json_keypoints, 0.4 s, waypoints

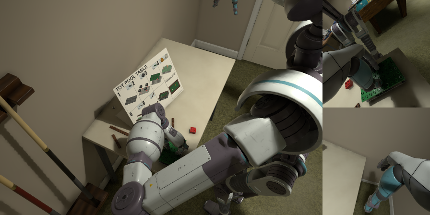R 605 -572 1111, 0 0 -100, 100 0 0, 119, tips 21 -14 152, 30 130 154, 6 130 155. L 355 233 795, 2 -1 -100, 96 28 2, 34, tips 21 -31 153, 30 -84 155, 5 -88 154. Camera 46 690 1866, 39 -46 -80, -77 -64 0
{"right": {"points": [604.8, -572.5, 1231.1, 535.1, -572.3, 1111.2, 674.1, -572.3, 1111.0], "thumb": [21.3, -13.5, 151.9], "index": [29.9, 129.6, 153.6], "middle": [5.7, 130.3, 154.5]}, "left": {"points": [352.8, 234.0, 914.5, 381.3, 240.6, 795.1, 329.3, 225.6, 794.1], "thumb": [21.3, -31.1, 152.8], "index": [29.5, -83.7, 154.6], "middle": [5.3, -87.7, 154.2]}}

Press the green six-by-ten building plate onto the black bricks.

{"right": {"points": [604.4, -572.5, 1232.0, 534.8, -572.4, 1112.1, 673.8, -572.2, 1112.0], "thumb": [21.3, -13.4, 152.0], "index": [30.0, 129.5, 153.6]}, "left": {"points": [352.2, 234.0, 914.7, 385.9, 242.3, 795.4, 323.8, 224.2, 794.1], "thumb": [21.6, -24.4, 153.0], "index": [29.8, -91.0, 154.5], "middle": [5.5, -90.8, 154.3]}}
